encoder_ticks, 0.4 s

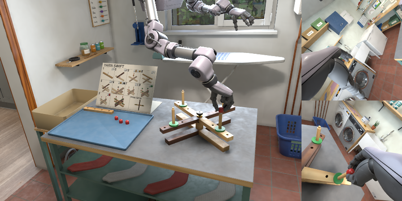R joints 22 30 63 57 -67 -60, 533 -457 202, 0 -3 -100, 77 64 -2, 15, tips 15 32 123, 22 61 125, 5 62 125, -12 43 56, -28 40 51. L joints -32 61 139 13 -36 27, 419 318 436, 42 2 -91, -80 47 -36, 96, tips 15 12 123, 26 -105 124, 5 -106 125, -16 -106 122, -40 -102 103. Torso joints 730. Base. Camera 822 -1417 691, -52 75 -41, 84 54 -7
2296,2388,2768,2698,1288,1368,15,15,32,123,22,61,125,5,62,125,-12,43,56,-28,40,51,1686,2740,3626,2191,1642,2360,96,15,12,123,26,-105,124,5,-106,125,-16,-106,122,-40,-102,103,730,0,0,2048

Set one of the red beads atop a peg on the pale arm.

2303,2382,2743,2697,1299,1350,0,16,42,120,22,55,124,5,56,123,-12,43,56,-27,40,51,1686,2741,3626,2191,1643,2361,96,15,12,123,26,-105,124,5,-106,125,-16,-106,122,-40,-102,103,730,0,0,2048
